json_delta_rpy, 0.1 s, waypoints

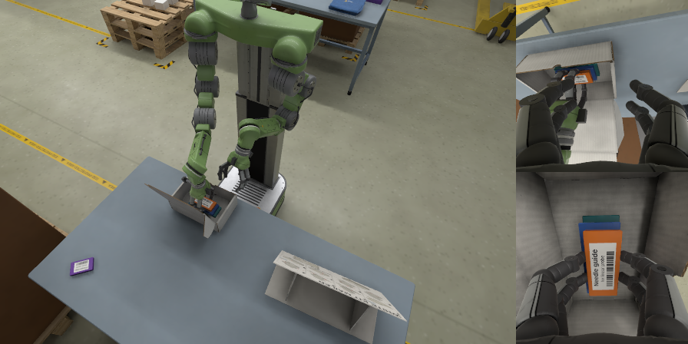R 518 28 850, 0 0 -100, -100 -1 0, 44, tips 19 -28 146, 18 31 146, -18 31 146, -18 -29 146. L 430 133 971, 47 -9 -88, 18 98 0, 80, tips 19 48 147, 18 -48 147, -18 -48 147, -18 48 147. Base. Camera 984 525 1959, -53 -26 -80, -47 88 2

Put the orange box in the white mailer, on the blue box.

{"right": {"position": {"x": -0.3, "y": -0.2, "z": -7.4}, "grip": 0.23, "thumb": {"thumb_x": 0.0, "thumb_y": 16.2, "thumb_z": -4.5}, "index": {"index_x": 0.0, "index_y": -23.5, "index_z": -6.6}, "middle": {"middle_x": 0.0, "middle_y": -24.4, "middle_z": -6.6}, "ring": {"ring_x": 0.0, "ring_y": 22.2, "ring_z": -6.5}}, "left": {"position": {"x": 0.5, "y": 0.5, "z": 0.2}, "rotation": {"roll": 0.0, "pitch": -0.6, "yaw": 0.5}, "grip": 0.64, "thumb": {"thumb_x": 0.0, "thumb_y": -0.2, "thumb_z": 0.5}, "index": {"index_x": 0.0, "index_y": 0.3, "index_z": 0.0}, "middle": {"middle_x": 0.0, "middle_y": 0.3, "middle_z": 0.0}, "ring": {"ring_x": 0.0, "ring_y": 0.3, "ring_z": 0.0}}, "base": {"forward": 0.5, "left": -0.2, "turn_left": 0.0}}
